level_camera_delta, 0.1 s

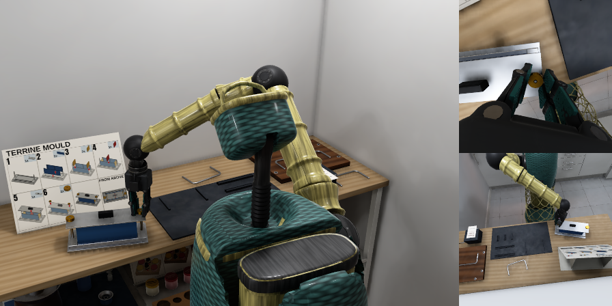R -295 964 1572, -1 100 0, 98 1 -19, 25. Base. Camera 1073, 1 43 90, 100 -1 0

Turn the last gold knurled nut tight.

R500500500500502500517 B500500500
